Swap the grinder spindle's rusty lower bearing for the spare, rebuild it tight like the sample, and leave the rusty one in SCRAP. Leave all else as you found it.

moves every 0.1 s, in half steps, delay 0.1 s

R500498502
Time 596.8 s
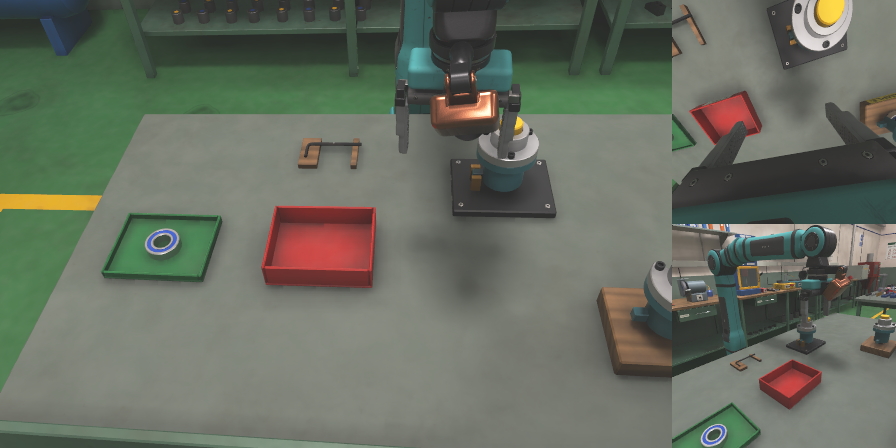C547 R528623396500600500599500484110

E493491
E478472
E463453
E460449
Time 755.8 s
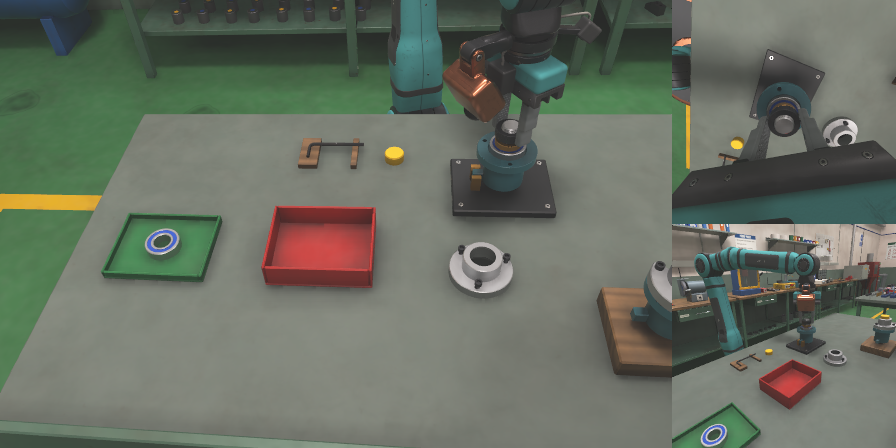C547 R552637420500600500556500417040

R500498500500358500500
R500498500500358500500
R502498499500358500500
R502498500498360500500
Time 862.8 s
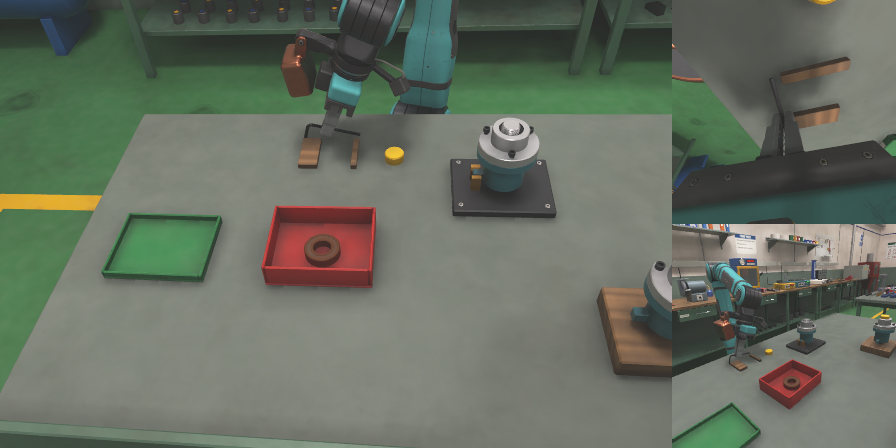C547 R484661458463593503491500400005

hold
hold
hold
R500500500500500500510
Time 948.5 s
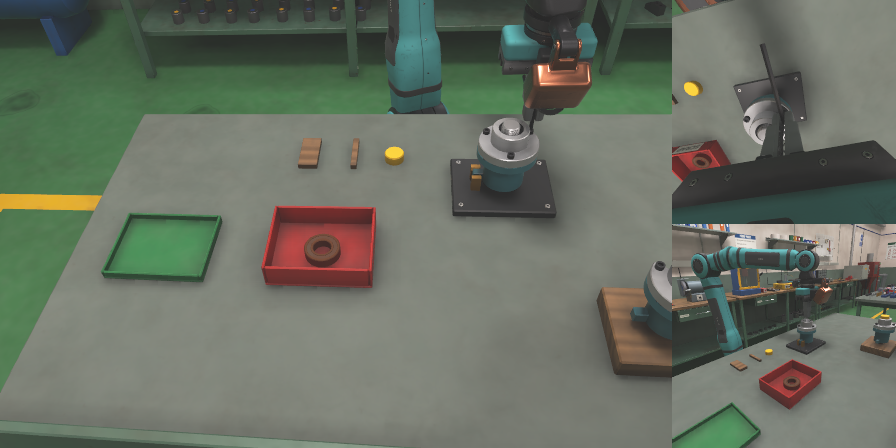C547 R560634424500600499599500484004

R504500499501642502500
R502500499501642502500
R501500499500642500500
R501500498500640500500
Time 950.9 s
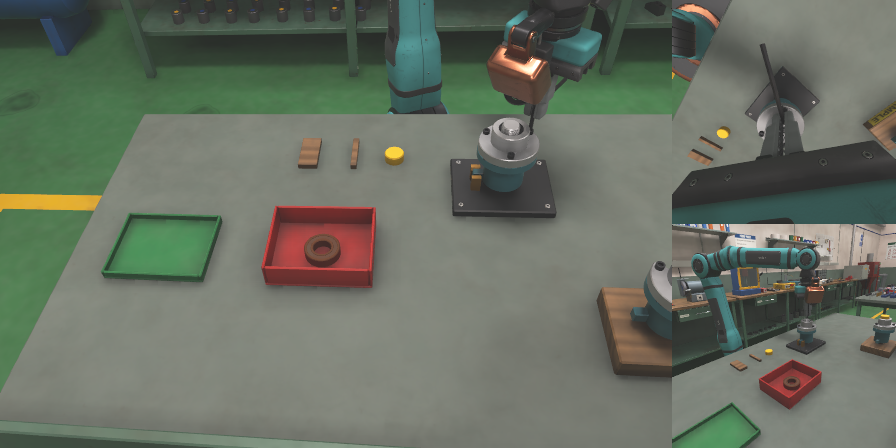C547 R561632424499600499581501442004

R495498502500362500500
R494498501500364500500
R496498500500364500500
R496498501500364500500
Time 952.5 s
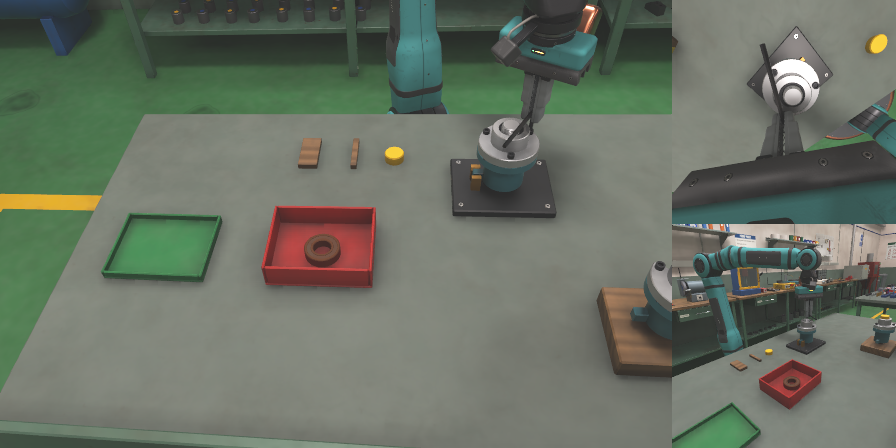C547 R560633423501600501416500554004

hold
hold
hold
R499498503498546501500
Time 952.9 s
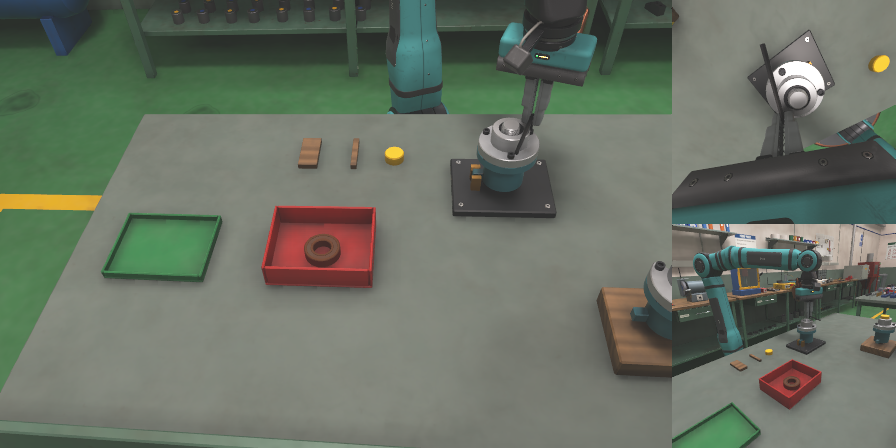C547 R560634423501600502410500544004

R497500504498592501500
R496500505500626500500
R497500505500636500500
R498500506500640500500
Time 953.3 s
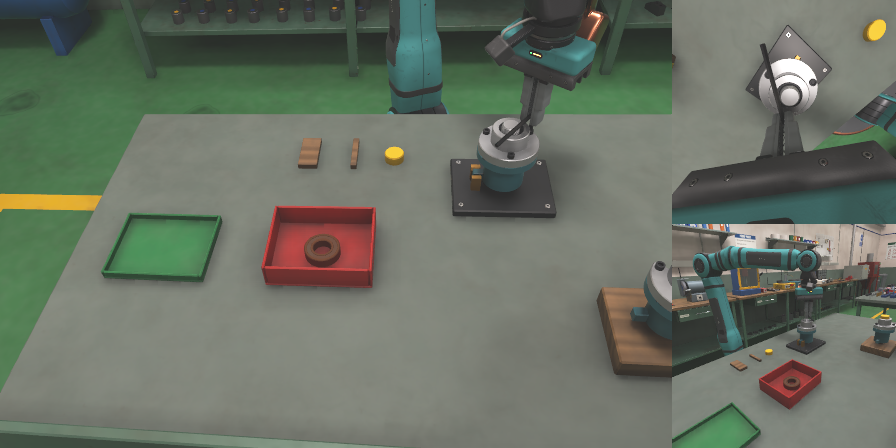C547 R560634423501600501435500576004

R499500506500642500500
R500500506498642499500
R499500506498640500500
R501500506498640500500
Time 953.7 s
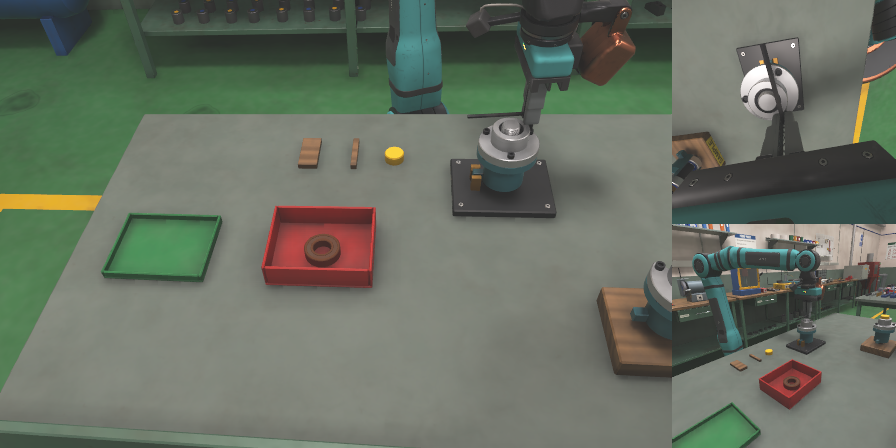C547 R559634424501600500522500598004

R502500506500640500500
R503500505500640500500
R504500504500638500500
R505500504499636502500
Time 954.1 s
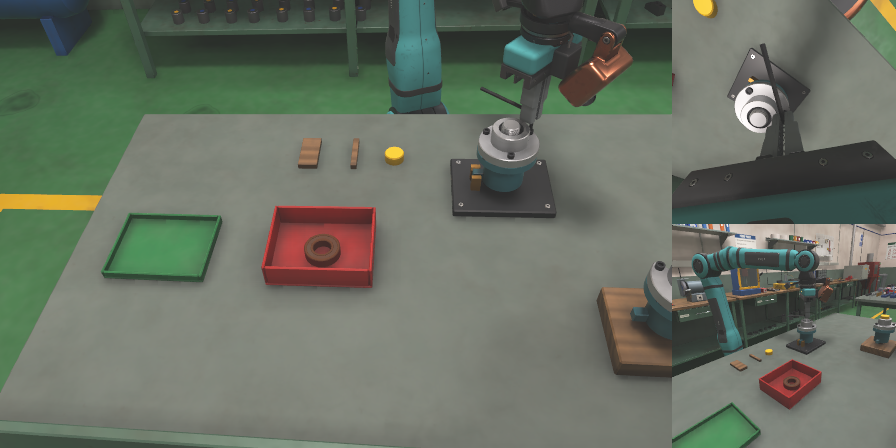C547 R560634424501600499581500559004

R505500502499634502500
R504500501500636502500
R504500500500638500500
R504500499498640500500
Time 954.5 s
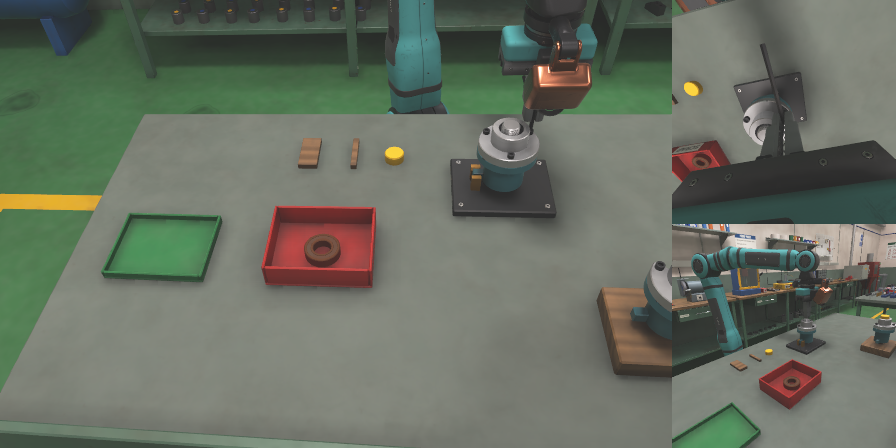C547 R560634424500600499599500484004

R504500499498640501500
R502500499498642501500
R501500499500642500500
R501500498500642500500
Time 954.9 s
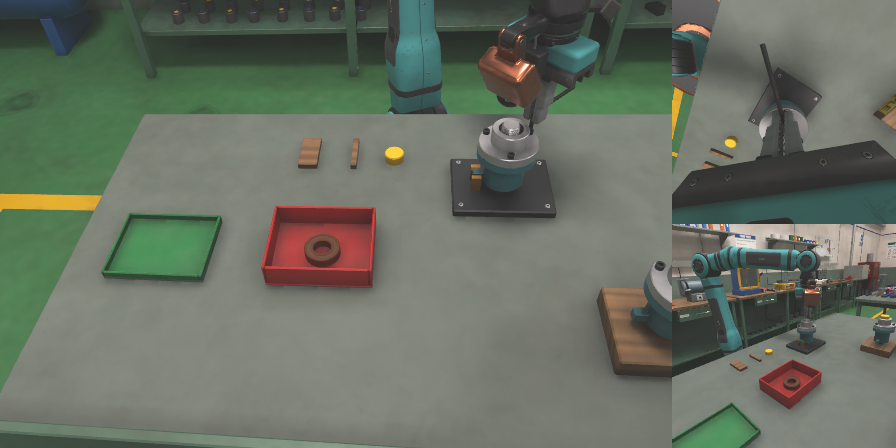C547 R561634424499600500546500411004

R501500498500640500500
R498500498500640500500
R498500498500640500500
R497500497502642500500
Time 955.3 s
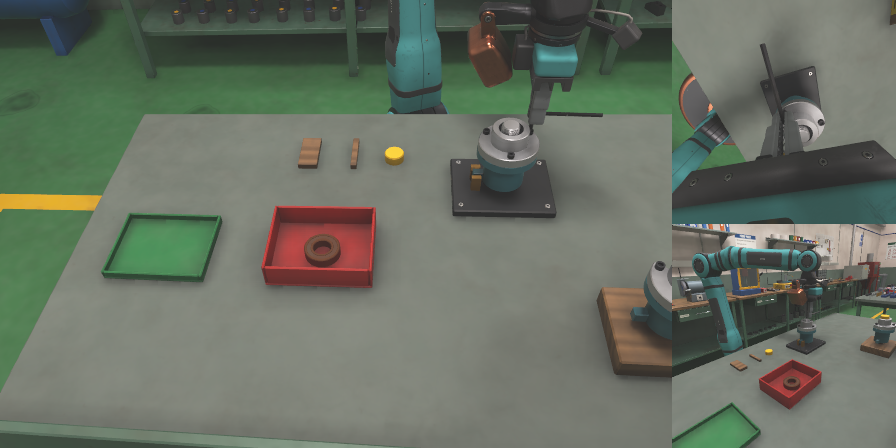C547 R561634423499600500476500403004

R496498497503638501500
R497492500501598502500
R499484502500542500500
R501482503500470500500
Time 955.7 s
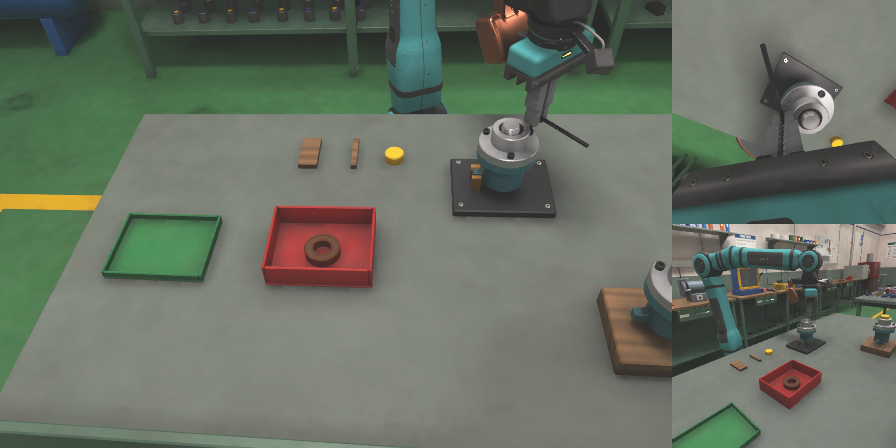C547 R561634423499600502415500447004

R502486505500412500500
R502494504500376500500
R502498507498362499500
R502498506499360498500
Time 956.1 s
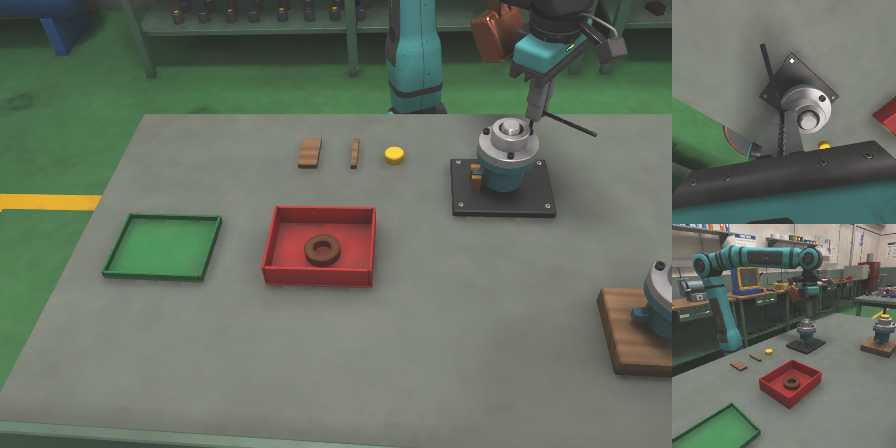C547 R561632423499600501438500421004

R501498506498362501500
R500498506498362501500
R498500506498362500500
R497500508500362500500
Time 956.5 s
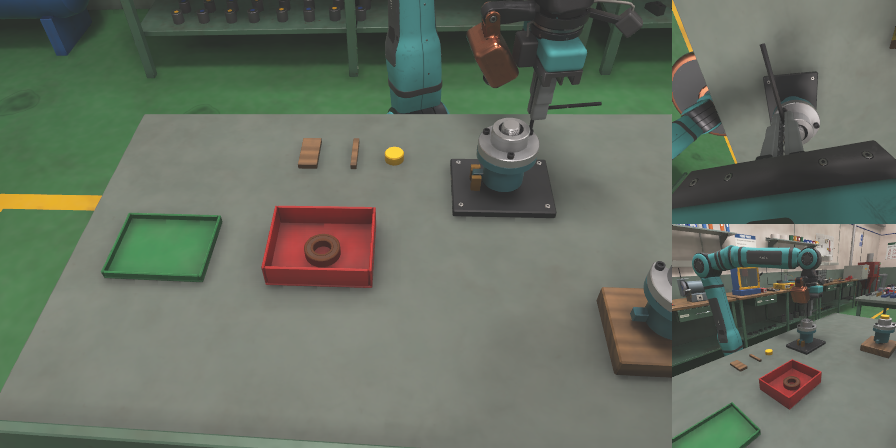C547 R561632424499600500525500403004

R495498507500364500500
R497498505500364500500
R496498504500364500500
R495498503500362500500
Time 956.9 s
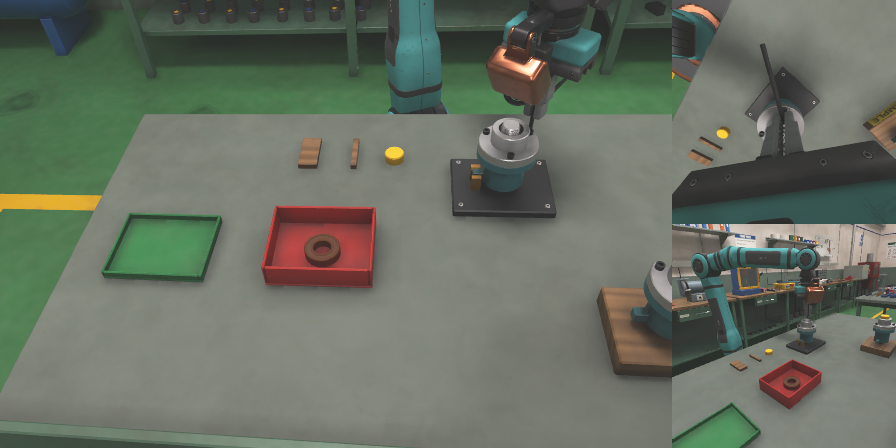C547 R561632424499600499581500442004

R495498502499362498500
R496498501500362498500
R496498500500364498500
R496498499500364500500
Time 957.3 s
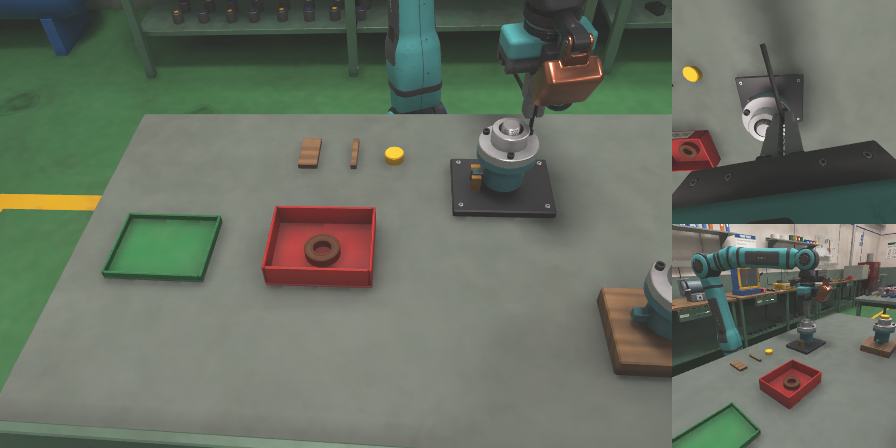C547 R560632424500600499598500519004

R496498500500364500500
R496500499500362500500
R499500499500362500500
R498500497500362500500
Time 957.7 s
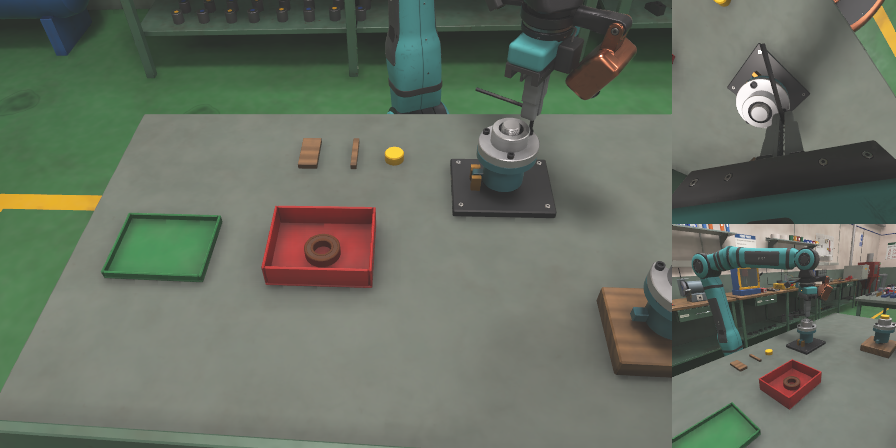C547 R559632424501600499555500583004

R499498498500364500500
R500498498500364500500
R502498498500364500500
R503498497500360500500
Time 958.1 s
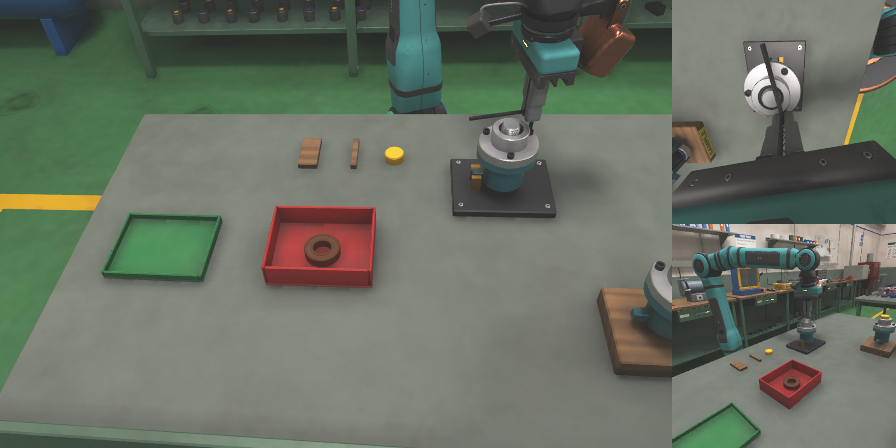C547 R559632423501600500478500598004

R503500497500360500500
R503504500500390500500
R501508501500436500500
R499508503
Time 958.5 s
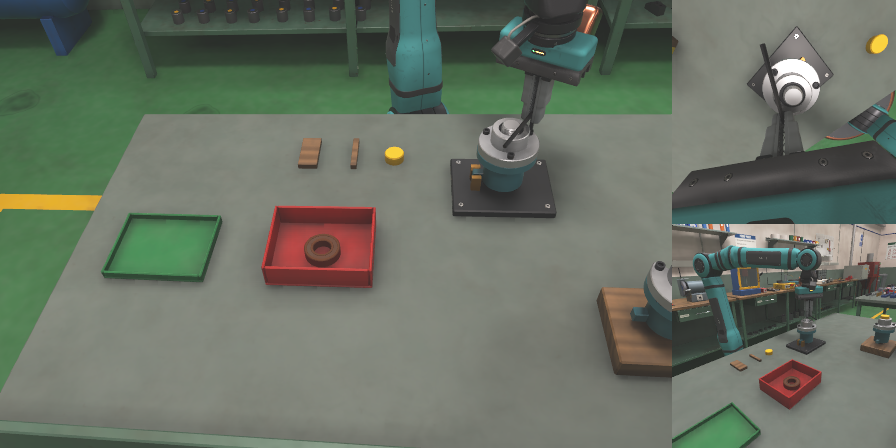C547 R560633423501600501416500554004

hold
R499500503500498500500
hold
hold
R499500503500546500500
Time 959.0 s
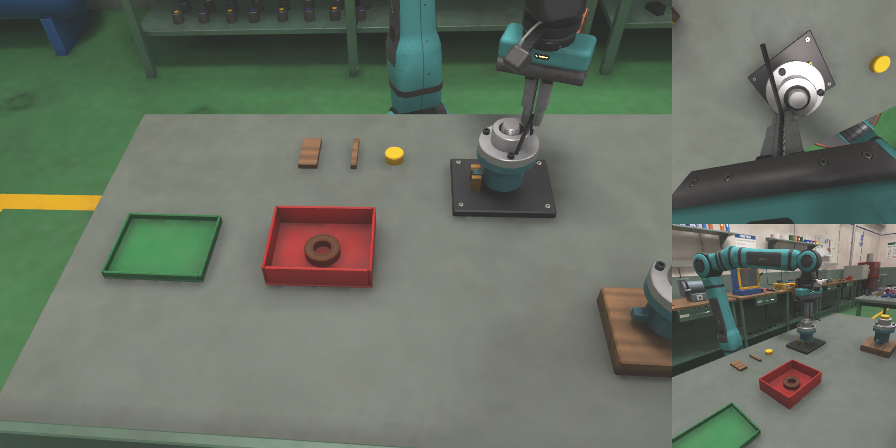C547 R560634423501600501410500544004

R497500504500592500500
R496500505500626500500
R497500505500638500500
R498500506500640500500
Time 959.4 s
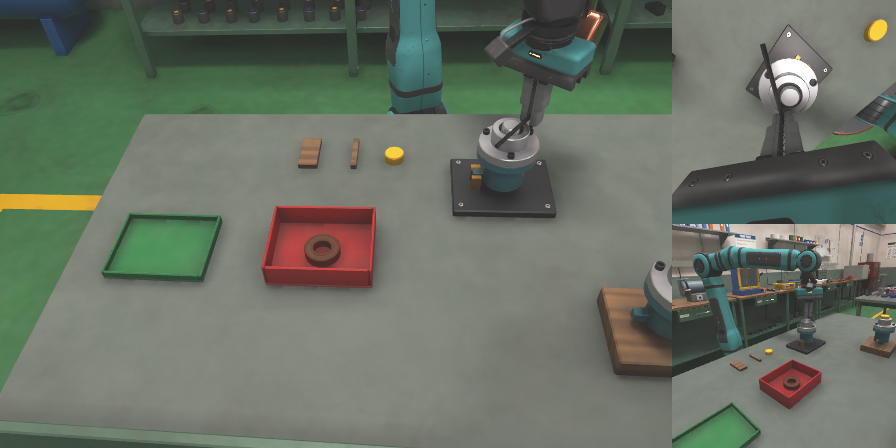C547 R559634423501600501443500582004

R499500506500642500500
R500500506500640500500
R501500506500640500500
R501500506500640500500
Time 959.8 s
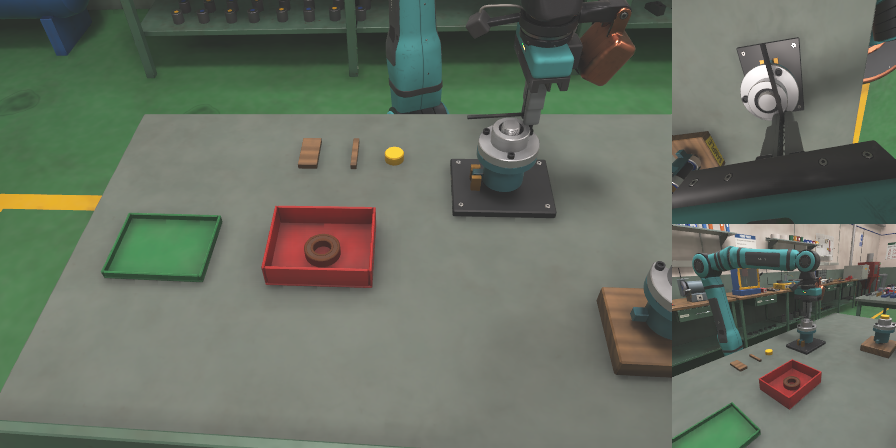C547 R559634424501600500511500599004

R502500506498642501500
R503500505498642501500
R504500504499642501500
R505500504500642500500
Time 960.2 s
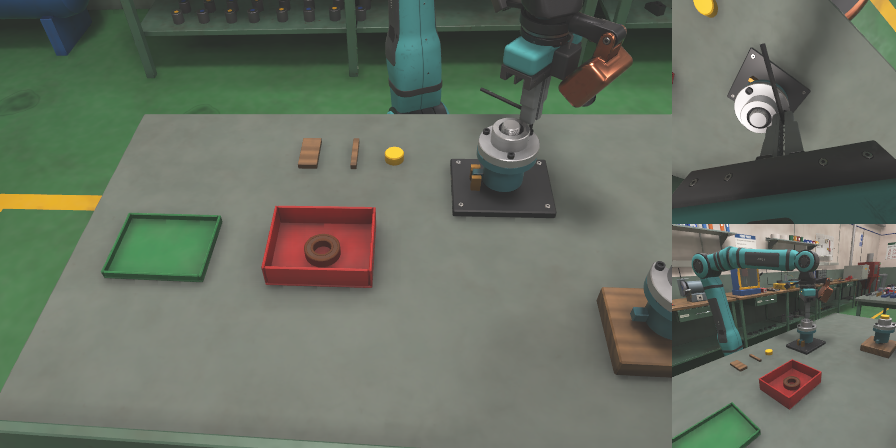C547 R560634424501600499580500559004

R505500503500642500500
R504500501500640500500
R504500502500640502500
R504500499500640502500
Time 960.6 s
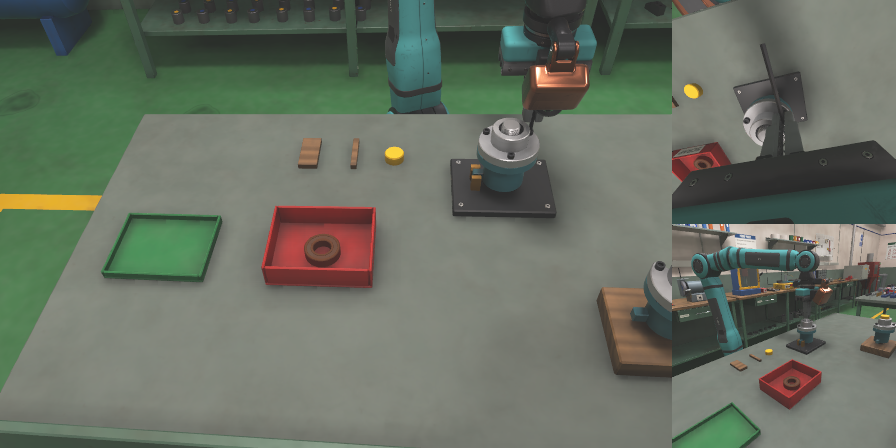C547 R560634424500600499598500481004

R504500500499636503500
R503500501498612501500
R501500501499582501500
R500498500500560500500
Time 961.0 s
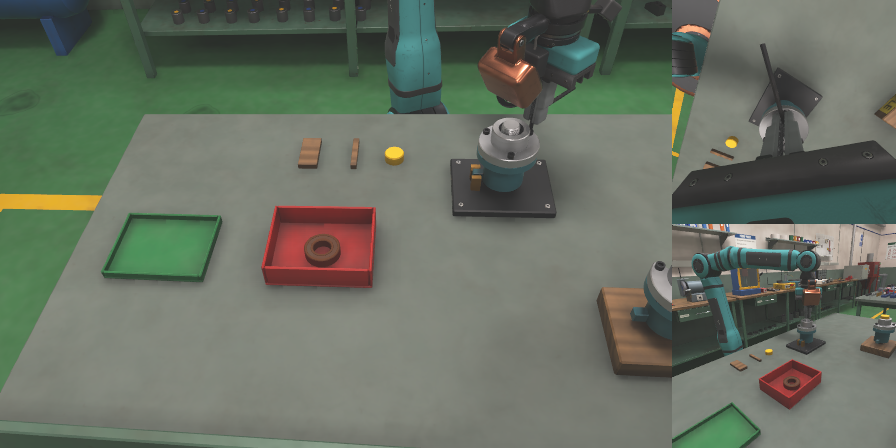C547 R561634424499600500557500418004

R500498500500550500500
R500498500500548500500
R500498500500548500500
R500498500500548500500
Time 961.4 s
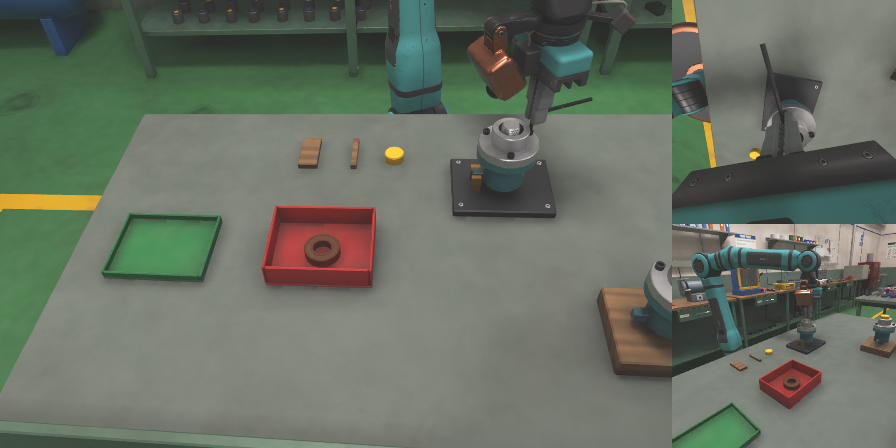C547 R561634424499600500524500403004

R500498500500548500500
R500498500500546500500
R500498502500546500500
R500498502500548502500
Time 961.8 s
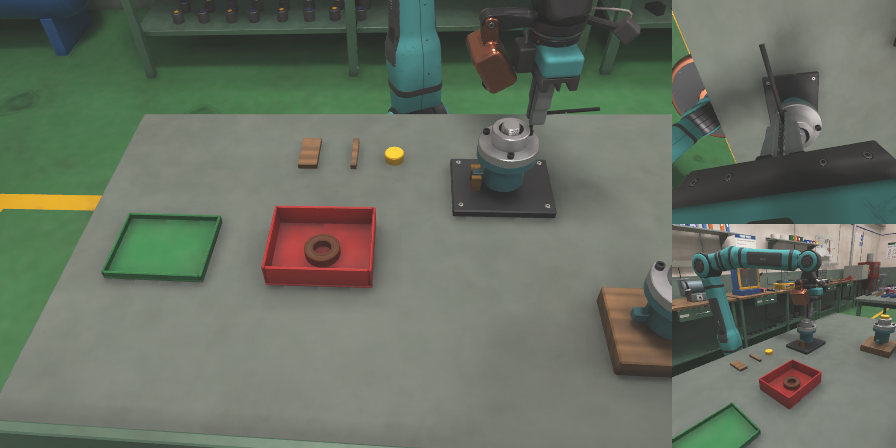C547 R561634423499600500500500400004

R500498502500548502500
R500498502500538502500
R498498502500528500500
R499498502500522500500
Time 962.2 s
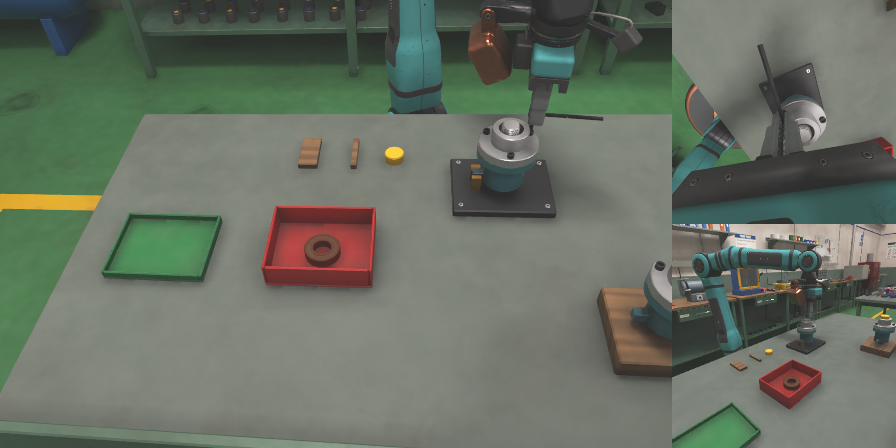C547 R561634423498600500473500404004

R501498502500496500500
hold
hold
hold
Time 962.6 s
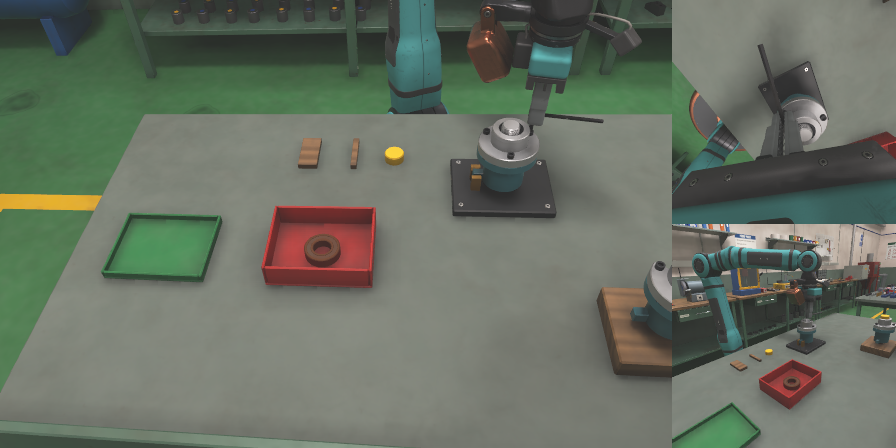C547 R561634423498600500471500404004

R501498502500500500500
R501492502
R501472502
R493452506
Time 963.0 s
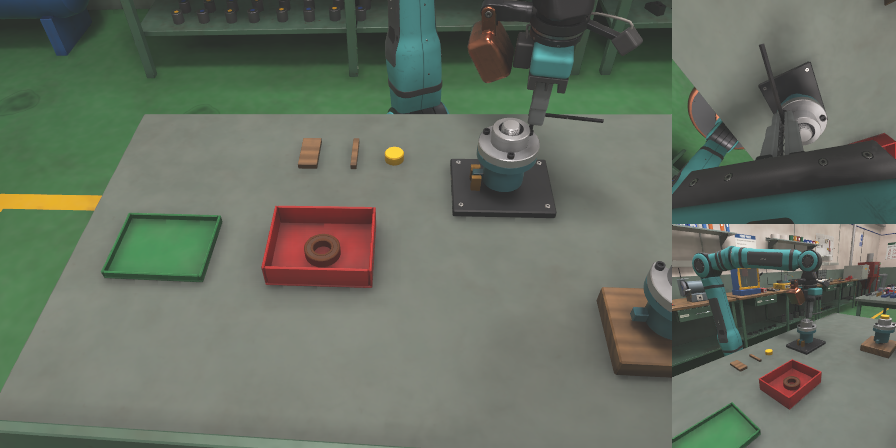C547 R561633423498600500472500404004

R469440515501498502500
R439448528502496506500
R410474540503494510500
R391504549503492512500
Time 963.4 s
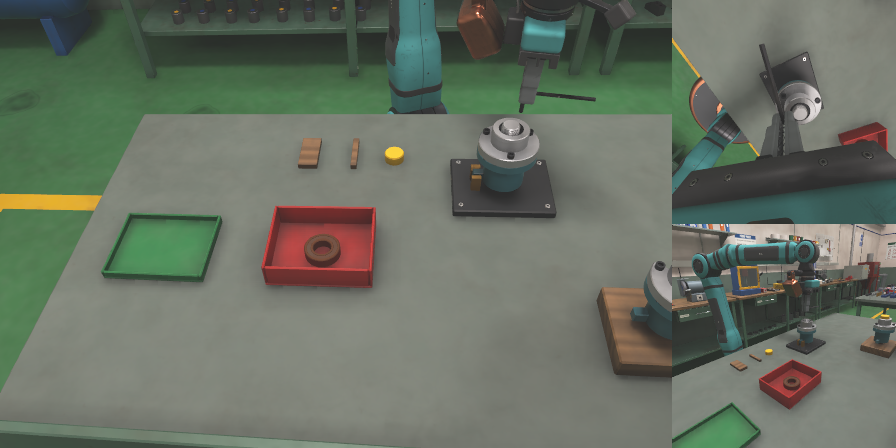C547 R555625426497600501474500404004

R379522553504492514500
R376532554504492516500
R375534554504492516500
R375536555504492516500
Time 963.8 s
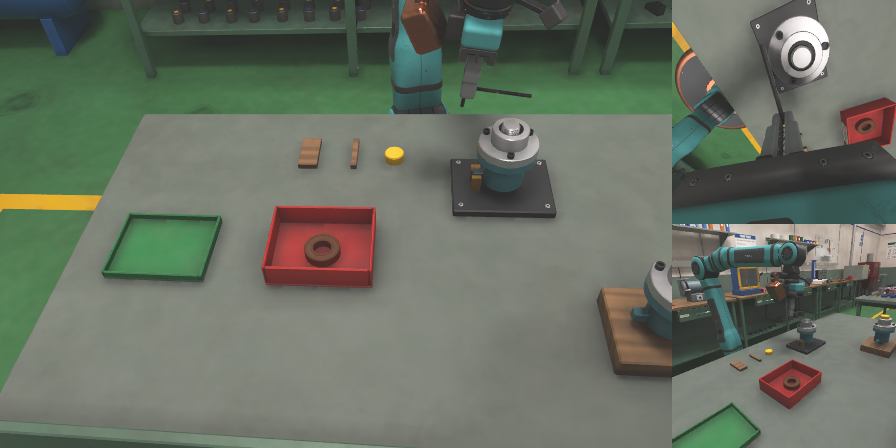C547 R535629434490599502478500402004

R376540553501492516500
R378542553501492516500
R378544554503492516500
R378542554503494516500
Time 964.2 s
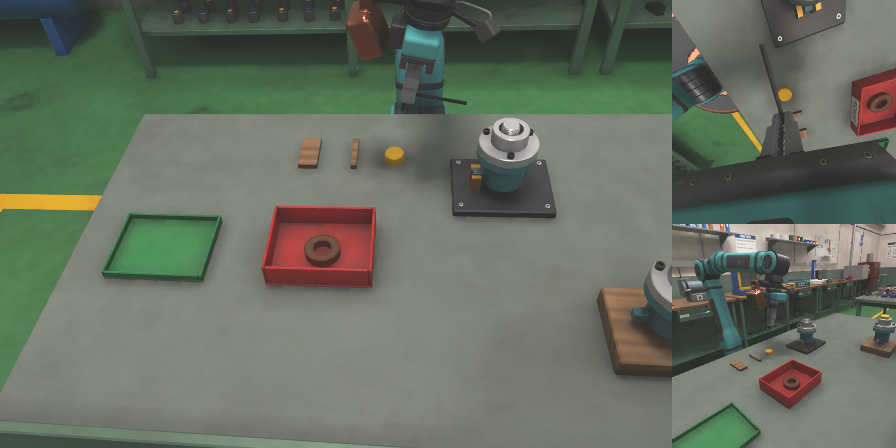C547 R515636442482598503483500401004

R377542553503494516500
R379542553502492516500
R378544553502492516500
R384546550502492514500
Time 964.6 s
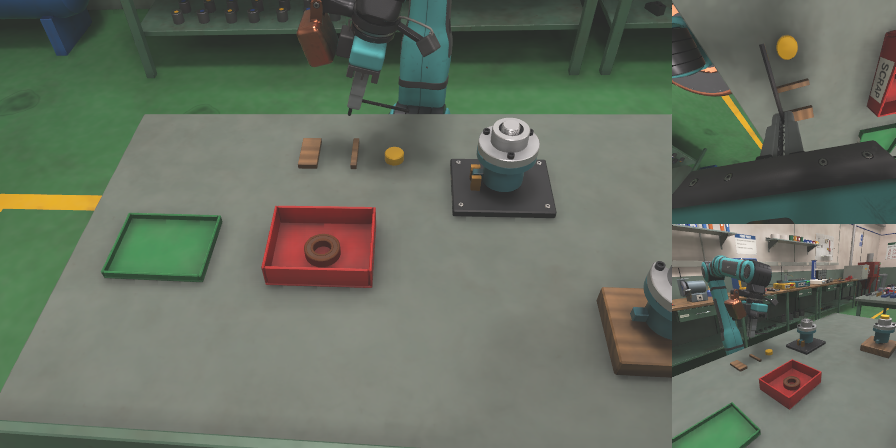C547 R494643451474597504487500401004

R402554542501494512500
R427558532501496510500
R456558521
R479554510
